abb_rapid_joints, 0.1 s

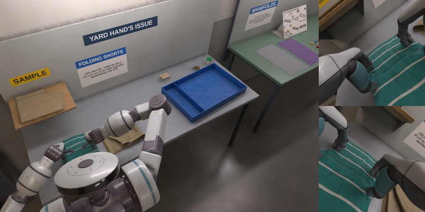R joints 128 46 -119 124 -139 63 -87, 669 -110 856, 0 1 -100, 100 6 1, 48, tips 21 24 153, 30 92 155, 6 92 154. L joints 74 40 -54 121 31 -87 54, 679 83 857, 0 -2 -100, -99 12 0, 50, tips 21 -23 153, 30 -94 155, 6 -94 155. Torso joints 411. Base. Camera -400 28 2328, 57 -38 -73, -53 -85 2
T_ROB_R: MoveAbsJ [128.1,45.6,-119.0,123.6,-138.5,62.7,-87.4], vmax, fine, tool0;
T_ROB_R: g_MoveTo 48.0;
T_ROB_R: Set_thumb [21.0,23.9,153.2];
T_ROB_R: Set_index [29.6,92.2,154.6];
T_ROB_R: Set_middle [5.6,92.3,154.2];
T_ROB_L: MoveAbsJ [74.0,39.7,-54.0,121.3,31.4,-87.2,54.5], vmax, fine, tool0;
T_ROB_L: g_MoveTo 50.5;
T_ROB_L: Set_thumb [21.2,-22.8,153.0];
T_ROB_L: Set_index [29.9,-93.6,154.6];
T_ROB_L: Set_middle [5.6,-93.7,154.5];
Set_torso [411.0];
Set_base [0.0,0.0,0.0];

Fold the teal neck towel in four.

T_ROB_R: MoveAbsJ [127.5,45.5,-119.1,123.3,-139.2,62.6,-87.1], vmax, fine, tool0;
T_ROB_R: g_MoveTo 53.5;
T_ROB_R: Set_thumb [21.0,19.9,153.2];
T_ROB_R: Set_index [29.6,96.2,154.6];
T_ROB_R: Set_middle [5.6,96.3,154.2];
T_ROB_L: MoveAbsJ [73.5,39.7,-54.1,121.0,30.9,-86.7,54.4], vmax, fine, tool0;
T_ROB_L: g_MoveTo 55.8;
T_ROB_L: Set_thumb [21.2,-18.8,153.0];
T_ROB_L: Set_index [29.9,-97.6,154.6];
T_ROB_L: Set_middle [5.6,-97.7,154.6];
Set_base [0.0,-0.3,0.0];
